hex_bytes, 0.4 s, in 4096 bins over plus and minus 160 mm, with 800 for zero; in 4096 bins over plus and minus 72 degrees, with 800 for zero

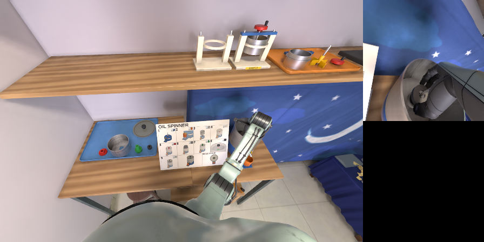R 400 669 511, -1 100 -2, 56 2 83, 51, tips 19 19 149, 31 89 150, 8 89 150, -14 51 68. Base. Head -30 47. Camera 1628, 0 73 68, 100 0 0

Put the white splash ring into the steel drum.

7FE8098FE800800800AF7800800800800800800800800800800800800800800800800800
